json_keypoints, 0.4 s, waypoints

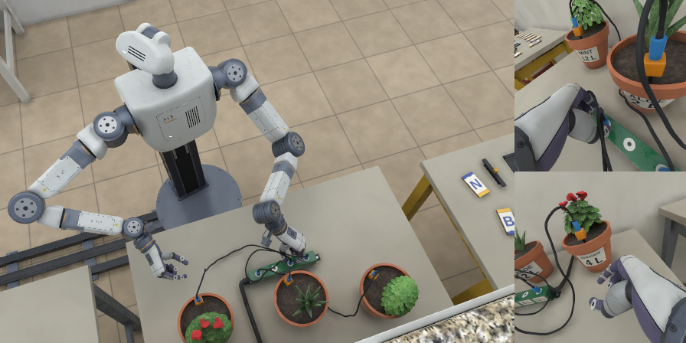R 506 -229 102, 44 69 -57, 84 -54 0, 17, tips 15 24 124, 15 70 126, 6 43 74, -10 41 65, -21 39 59. L 664 106 86, 25 -24 -94, -68 -73 0, 12, tips 15 -28 125, 15 -66 126, 6 -43 74, -10 -41 66, -22 -39 59. Base. Camera 1007 -219 1540, -42 24 -87, 52 85 -1
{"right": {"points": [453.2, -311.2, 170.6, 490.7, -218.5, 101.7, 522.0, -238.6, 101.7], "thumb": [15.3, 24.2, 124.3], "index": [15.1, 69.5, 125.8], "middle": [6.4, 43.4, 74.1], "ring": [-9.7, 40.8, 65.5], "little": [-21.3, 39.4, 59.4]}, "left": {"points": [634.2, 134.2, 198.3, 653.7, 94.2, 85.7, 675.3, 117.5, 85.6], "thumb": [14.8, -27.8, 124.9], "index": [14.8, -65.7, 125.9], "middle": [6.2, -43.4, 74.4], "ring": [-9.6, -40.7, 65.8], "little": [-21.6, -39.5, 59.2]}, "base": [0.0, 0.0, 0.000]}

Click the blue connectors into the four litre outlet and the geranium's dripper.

{"right": {"points": [453.2, -311.3, 170.5, 490.5, -218.5, 101.6, 522.1, -238.8, 101.6], "thumb": [15.4, 24.0, 124.3], "index": [14.9, 69.7, 125.8], "middle": [6.3, 43.3, 73.3], "ring": [-9.7, 40.8, 64.7], "little": [-21.1, 39.4, 59.5]}, "left": {"points": [635.4, 133.2, 199.3, 658.7, 97.5, 86.7, 672.5, 112.5, 86.7], "thumb": [15.8, -40.9, 121.9], "index": [17.5, -50.7, 123.0], "middle": [6.2, -43.4, 73.5], "ring": [-9.6, -40.7, 65.9], "little": [-21.4, -39.5, 59.3]}}
